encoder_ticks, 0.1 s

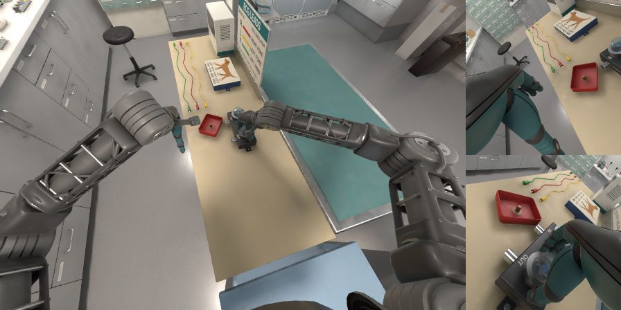R joints 72 51 -82 104 52 -59 46, 593 -188 63, 0 -1 -100, 97 24 0, 61, tips 15 8 124, 24 85 126, 6 85 126, -10 40 66. L joints 75 30 -65 109 47 -97 66, 547 62 213, 0 0 -100, -100 0 0, 96, tips 15 12 123, 21 -106 124, 4 -106 125, -13 -107 122. Torso joints 338. Camera 221 -19 623, 44 -13 -89, -29 -96 0
2867,2634,1115,3228,2641,1377,2569,61,15,8,124,24,85,126,6,85,126,-10,40,66,2904,2395,1308,3292,2587,939,2798,96,15,12,123,21,-106,124,4,-106,125,-13,-107,122,338

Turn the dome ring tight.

2876,2654,1112,3178,2840,1484,2227,61,15,8,124,24,84,126,6,85,126,-10,40,65,2904,2395,1308,3292,2587,938,2798,96,15,12,123,21,-106,124,4,-106,125,-13,-107,122,338
